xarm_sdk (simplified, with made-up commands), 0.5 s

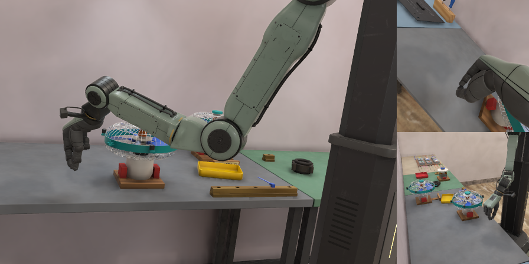R 657 185 93, 2 -1 -100, 98 -22 2, 2, tips 20 41 149, 22 71 151, 8 53 81, -14 50 73. Base. Camera -369 885 466, 62 -76 -20, -75 -65 12
arm.set_servo_cartesian([656.9, 185.5, 93.2, 178.9, 0.4, 77.2])
arm.set_gripper_position(15)
arm.move_thumb(20.4, 40.8, 148.9)
arm.move_index(21.5, 70.7, 151.1)
arm.move_middle(8.4, 53.0, 81.5)
arm.move_ring(-13.8, 49.6, 72.5)
base.move(0.0, 0.0, 0.0)

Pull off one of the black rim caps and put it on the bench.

arm.set_servo_cartesian([705.2, 215.7, 30.0, 177.5, 0.1, 72.2])
arm.set_gripper_position(0)
arm.move_thumb(20.4, 48.2, 146.9)
arm.move_index(22.5, 63.7, 148.1)
arm.move_middle(8.4, 53.1, 78.3)
arm.move_ring(-13.8, 50.7, 70.1)
